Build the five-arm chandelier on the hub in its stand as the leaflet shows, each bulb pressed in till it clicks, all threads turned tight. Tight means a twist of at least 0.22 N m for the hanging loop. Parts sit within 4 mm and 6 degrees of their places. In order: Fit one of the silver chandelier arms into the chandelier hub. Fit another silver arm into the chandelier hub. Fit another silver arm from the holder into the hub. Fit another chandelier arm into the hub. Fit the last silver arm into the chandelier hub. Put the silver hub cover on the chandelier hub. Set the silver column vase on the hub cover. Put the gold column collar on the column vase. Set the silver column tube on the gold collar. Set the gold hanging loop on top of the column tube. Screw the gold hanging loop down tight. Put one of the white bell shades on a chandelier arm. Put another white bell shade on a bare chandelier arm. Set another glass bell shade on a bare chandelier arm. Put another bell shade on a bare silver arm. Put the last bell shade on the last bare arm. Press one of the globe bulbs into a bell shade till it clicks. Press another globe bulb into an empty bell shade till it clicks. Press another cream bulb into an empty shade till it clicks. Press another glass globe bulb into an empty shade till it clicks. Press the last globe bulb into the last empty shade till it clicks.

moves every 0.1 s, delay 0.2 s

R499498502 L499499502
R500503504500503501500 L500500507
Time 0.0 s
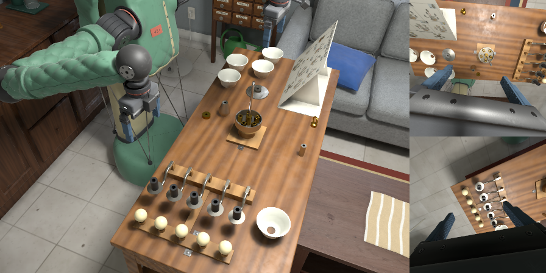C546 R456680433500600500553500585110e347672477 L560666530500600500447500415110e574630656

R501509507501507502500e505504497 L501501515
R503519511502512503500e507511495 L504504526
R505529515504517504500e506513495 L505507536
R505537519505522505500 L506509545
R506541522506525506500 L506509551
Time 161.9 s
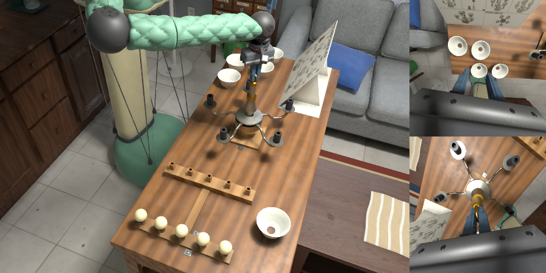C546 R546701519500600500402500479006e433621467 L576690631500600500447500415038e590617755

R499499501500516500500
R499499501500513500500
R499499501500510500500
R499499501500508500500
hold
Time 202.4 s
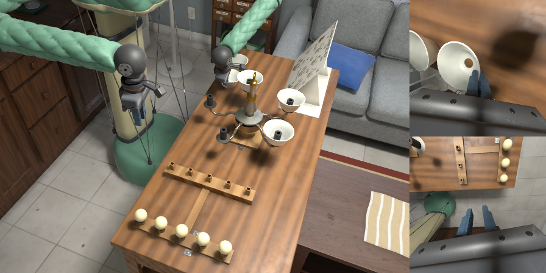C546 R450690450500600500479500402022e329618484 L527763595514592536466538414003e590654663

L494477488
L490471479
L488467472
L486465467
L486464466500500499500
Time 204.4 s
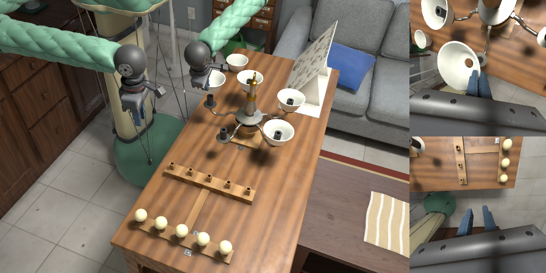C546 R450690450500600500479500402022e329618484 L502719526516592535466539415003e562636608

hold
hold
hold
hold
hold
hold
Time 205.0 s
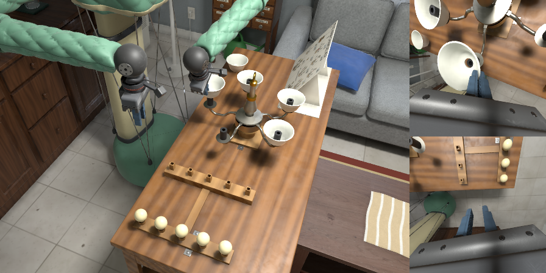C546 R450690450500600500479500402022e329617484 L502721525517592535465539415003e561636607

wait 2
L499499502
L498500502499500499500
L498502502
L498503502500501499500
L498503503500501499500
L499503502
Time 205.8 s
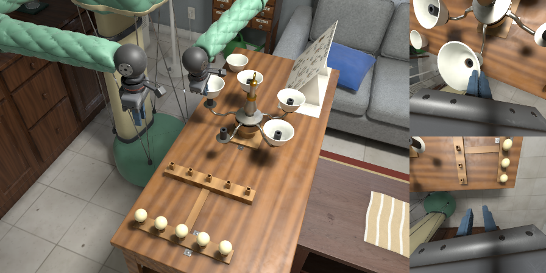C546 R450690450500600500479500402022e329618484 L502722525518592534465539415003e561637607

L500504502
hold
hold
hold
L500504501
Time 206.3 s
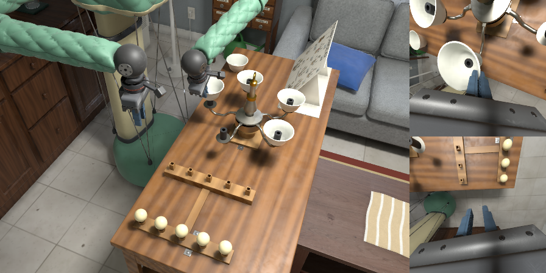C546 R450690450500600500479500402022e329617484 L501725525519592534465539415003e560638607

L500510501
L500514502
L501515501
L501513501
L500509502
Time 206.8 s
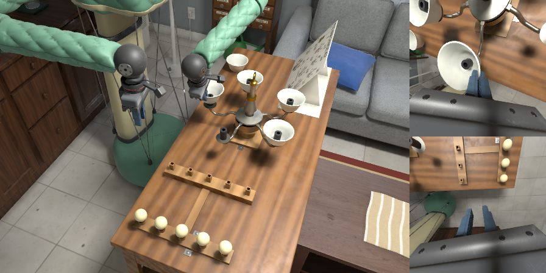C546 R450690450500600500479500402022e329618484 L502731525519592534465539415003e559641607

L500504502
L500501502500500500518
hold
hold
L499498501
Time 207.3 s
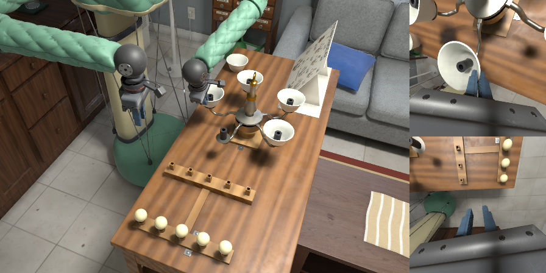C546 R450690450500600500479500402022e329617484 L502734525519592534465539415021e559643607

hold
hold
hold
L499495500
L499490499
L497486497
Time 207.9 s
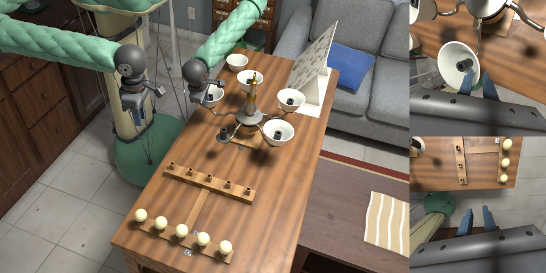C546 R450690450500600500479500402022e329618484 L502733525519592534465539415021e559642606

L496484497499500500500
L497486498495500502500
L499489502490500504500
L503490512486500506500
L507488523484500508500
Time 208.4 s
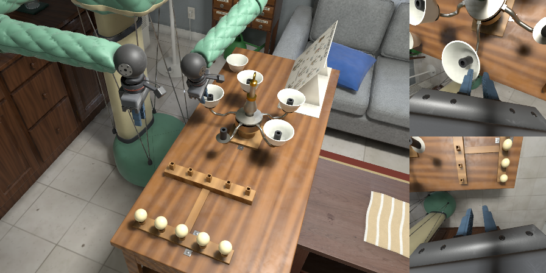C546 R450690450500600500479501402022e329618484 L501727523516595528464532412021e562639609

L512488536484500508500
L515490545486500507500
L516496550489500506500
L516501550491499504508
L517504550494499503500
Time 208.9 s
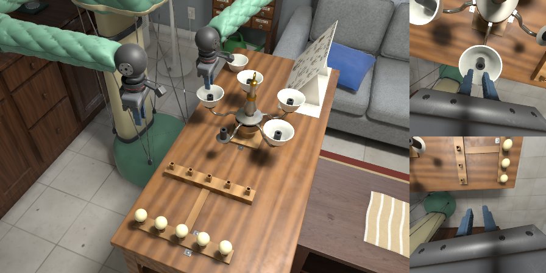C546 R451689451500600500479500402022e329618484 L507723542504600502462503408021e583639638

L518506552495500503500
L519507553496500502500
L519507552496500502500
L519508553496500502500
L518509552497500502500
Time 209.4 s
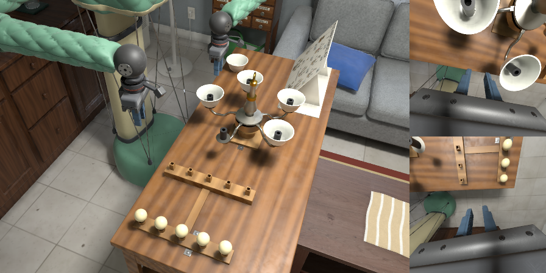C546 R450690450500600500479501402022e329618484 L518726569499600491462491408029e595642670

L518510552497500502500
L518511551496500502500
L518513551496500502500
L518514552496500502500
L517514551496500502500e493499563
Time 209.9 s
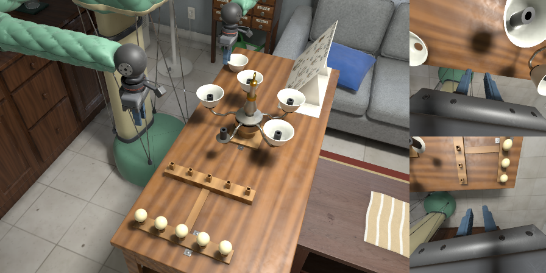C546 R450690451500600500479500402022e329618484 L528733596495599484463483409029e598644706

L517515550496500502500e490497562
L517515550496500502500e486498563
L517516549495500502500e483496562
L517517550495500502500e480494561
L517517549495500502500e478492556
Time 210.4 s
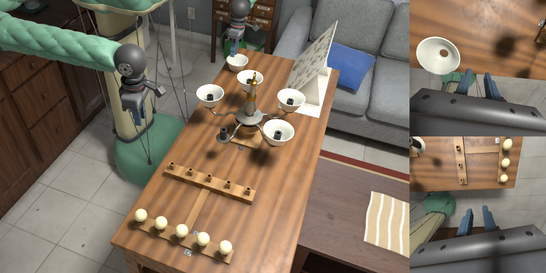C546 R450690451500600500479500402022e329618484 L538741623491597476463474411029e592643743

L517518549495500502500
L516518545496500502500
L514517540496500502500
L511515532496500502500
L507512522497500502500
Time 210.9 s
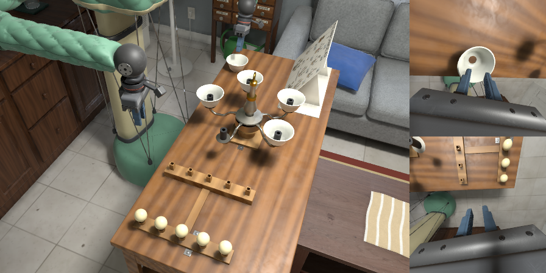C546 R450690451500600500479500402022e329617484 L547751647487594468465465413029e579639772

L505510514498500501500
hold
L500501502
L499499501
hold
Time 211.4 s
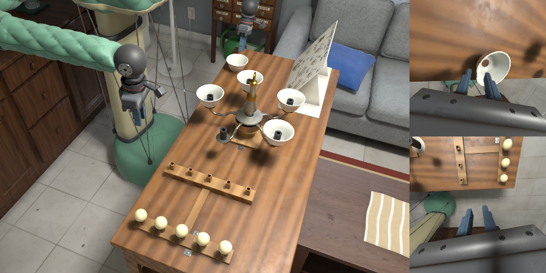C546 R451690450500600500479501402022e329617484 L549755653486593465465462414029e575638778

hold
hold
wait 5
L499505499
L498511497
L497514495e509508485
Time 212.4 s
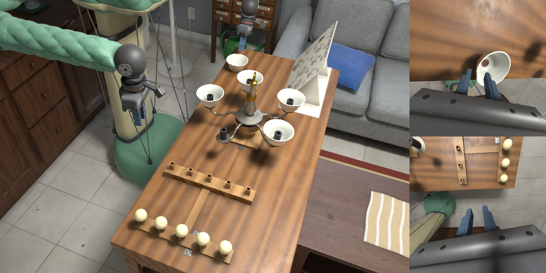C546 R450690450500600500479500402022e329617484 L549756653486593465465462414029e575638778

L498514495e509508484
L498513496
L497509498
L498504500
hold
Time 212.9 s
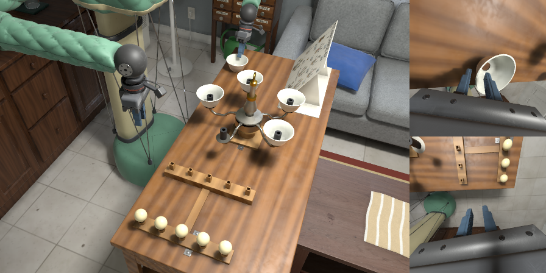C546 R451690450500600500479500402022e329618484 L548764650486593465465462414029e578643772

hold
L500499501500500500470
hold
hold
hold
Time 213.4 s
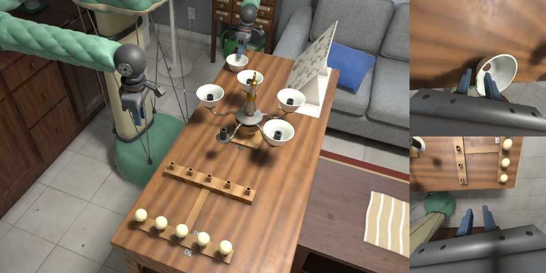C546 R450690450500600500479500402022e329618484 L548764650486593465465462414028e578643772

hold
hold
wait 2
L499493501
L499487500
L497483493
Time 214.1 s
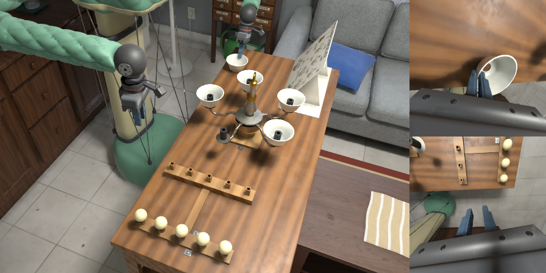C546 R450690450500600500479500402022e329618484 L548763650486593465465462414004e578643772

L494481484
L491477472
L488473463e518502468
L486471457e521502462
L486471456499499500500e520503458
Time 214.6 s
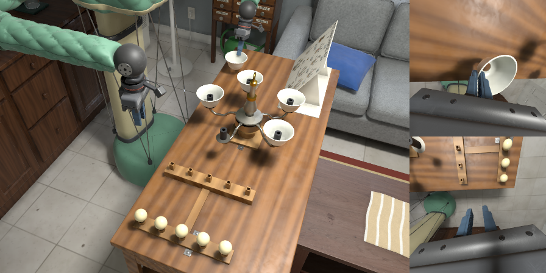C546 R450690451500600500479500402022e329617484 L544752638486593465465462414004e583642765

L485470455
L486470456
L485472456
L485472456e517498446
L486472455e516495444
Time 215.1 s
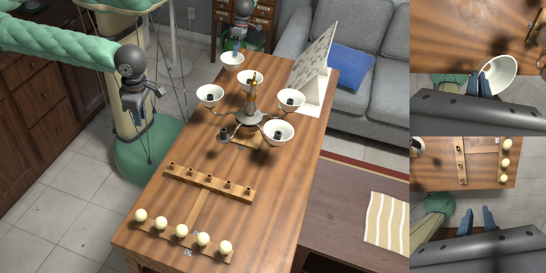C546 R451690450500600500479500402022e329618484 L536737614486593465466462414004e592644742

L486472454500500500500e513497443
L487473454e510498444
L487474454e508497444
L486475453e506496443
L486476452e504495443
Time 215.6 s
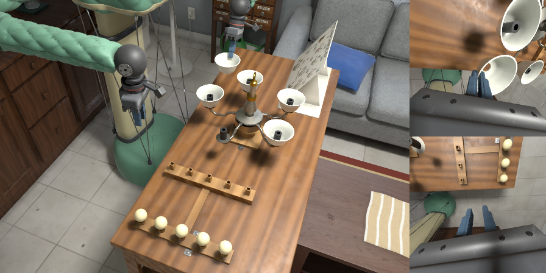C546 R451690450500600500479500402022e329618484 L529723588486593466466463414004e598642713

L486478452e501494442
L486481451e497497440
L487483450
L489488449
L492493448499499500500
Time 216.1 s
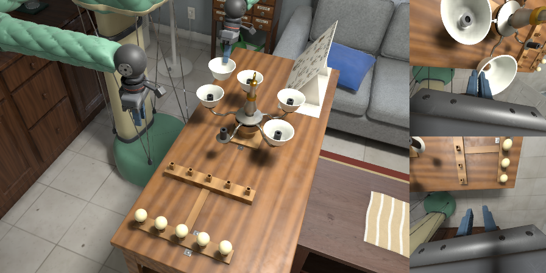C546 R450690450500600500479500402022e329618484 L521712558486593466466463414004e598639683

L495497448
L498500447
L501502448e484502450
L503505446500500499500e482503450
L505506446e480506452
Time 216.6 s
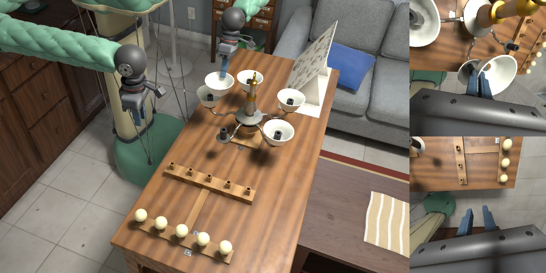C546 R450690450500600500479500402022e329618484 L519713532486593466467463413004e592640657

L505508450
L505509451
L505508459
L505507467
L504507478
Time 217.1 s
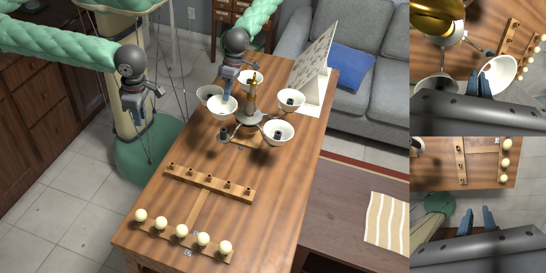C546 R450690450500600500479500402022e329618484 L521718504487593466466464413004e581643636

L502506486
L502503495
hold
hold
hold
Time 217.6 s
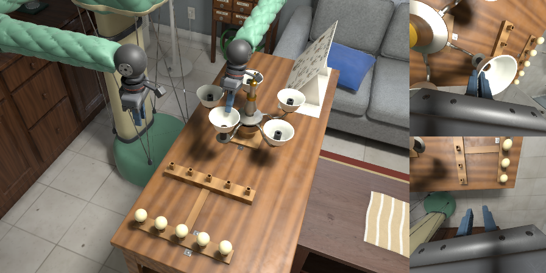C546 R450690451500600500479500402022e329618484 L522721497487593466466463413004e578645631

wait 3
L499498502500499500500
hold
L500499502500500500500
L500501502
L499503502500500501500
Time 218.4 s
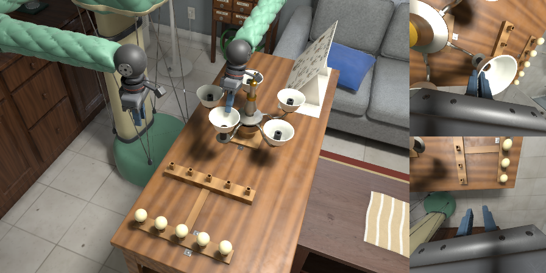C546 R450690450500600500479500402022e329618484 L522721497488593466467464413004e578645631

L499503501
L500503501
L499503502
L499502502
hold
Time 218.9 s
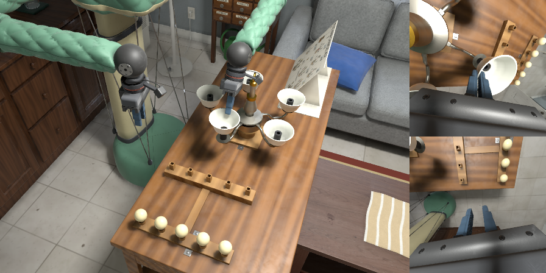C546 R450690450500600500479500402022e329618484 L522724497487593466467464413004e577647631

hold
L500504502
L500510502
L500514502
L500515502
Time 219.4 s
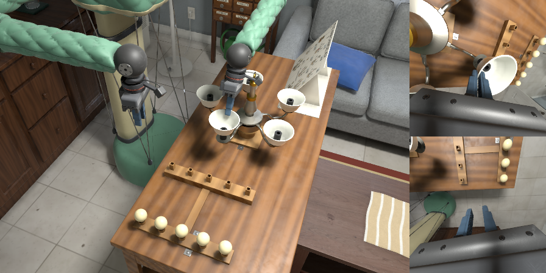C546 R450690450500600500479500402022e329618484 L522726497487593466467464413004e577649631

L500513503
L500509502
L500503502
L499500502500500500518
hold
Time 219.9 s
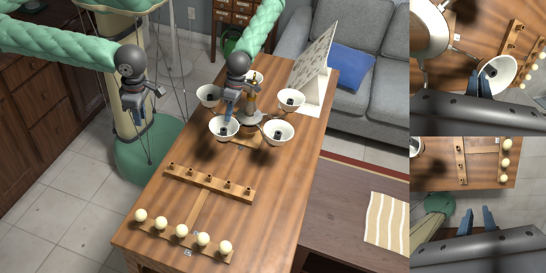C546 R450690450500600500479500402022e329618484 L523733497487593466467464413004e575652631

hold
hold
L500499501
hold
hold
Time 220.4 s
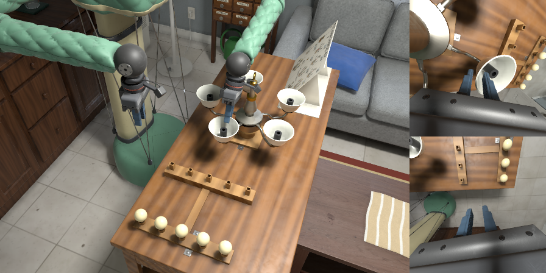C546 R450690450500600500479500402022e329618484 L523734497487593467467464413022e575652631

hold
R499502495 L500494503
R498506487 L501490505
R498511477 L501486506
R497515469 L501483508
R497519462 L500479514504499498500
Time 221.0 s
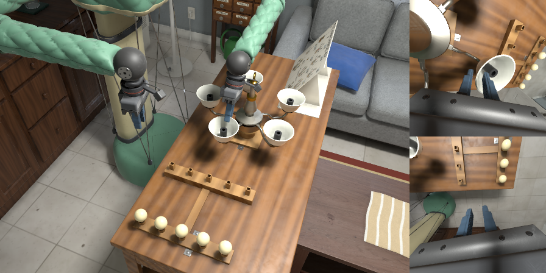C546 R450692446500600501479501402022e330617483 L523731498487593466467464413022e577651632

R496522457499500500540 L498476522509497497500
R496522457499500500540 L497474534512495496500
R496521459499500500538 L498473546512495496500
R497516466 L505476552510496497500
R498512473 L511480555508497498500
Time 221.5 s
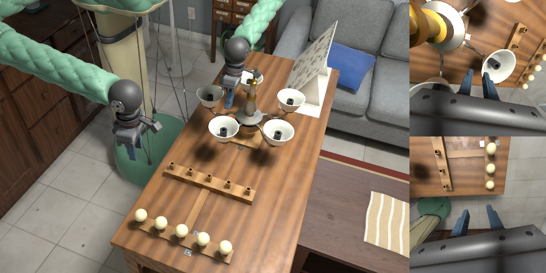C546 R448706422500600501479501402062e338617479 L523718512494598480471479407022e582639635

R498508481 L517484555506498499500
R499505488 L521486553505498499500
R499502494 L523488554505499499500
L522489552504499499500e514487536
L522489551503499500500
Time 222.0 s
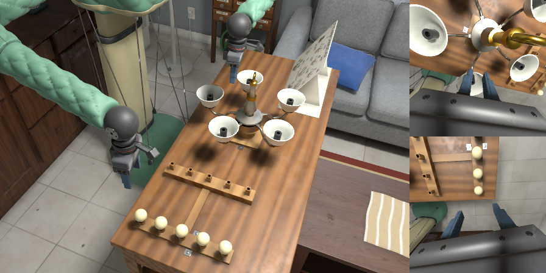C546 R447711412500600500479500402066e343618476 L531711537497599489474489404022e592630655

L523488552503499500500
L523488552
L523487551502499500500
L523488551
L523488551502499499500e505489547
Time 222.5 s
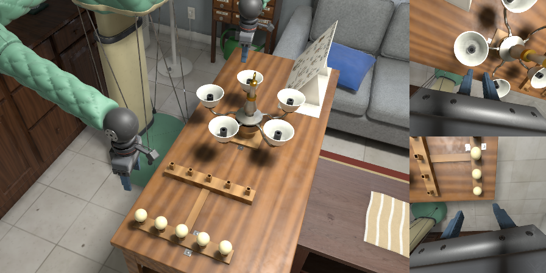C546 R447711411500600500479500402066e343618476 L544705564498600493476493403022e600623682

L522488551e502487545
L522487551
L523488551501500500500
L522488550502500500500
L523487551502499500500
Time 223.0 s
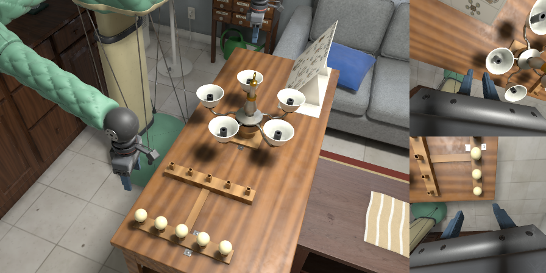C546 R447711411500600500479500402066e343617476 L556699590499600495477495403022e601617712

L523487551e491492551
L521488550501499500500e488491548
L521488548502499500500e487494544
Re510499494 L518490541e487496536
L515491534502499499500
